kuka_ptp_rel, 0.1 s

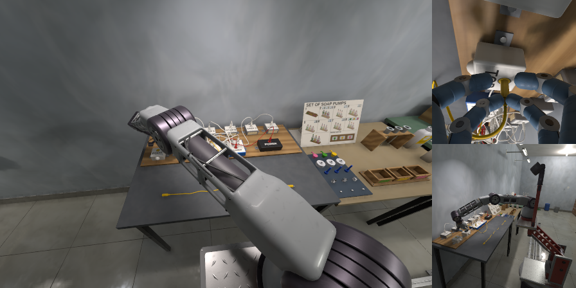R joints -39 79 41 -30 77 36, 852 353 78, 14 -52 -84, 97 25 0, 22, tips 18 -19 131, 18 19 130, -18 9 145, -18 -8 144. Torso joints 517. Base. Head -6 45. Camera 230 181 692, 71 -7 -70, -10 -100 0

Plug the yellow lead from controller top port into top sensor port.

PTP_REL {A1 -0.02, A2 -0.94, A3 0.85, A4 0.00, A5 0.05, A6 -0.01}
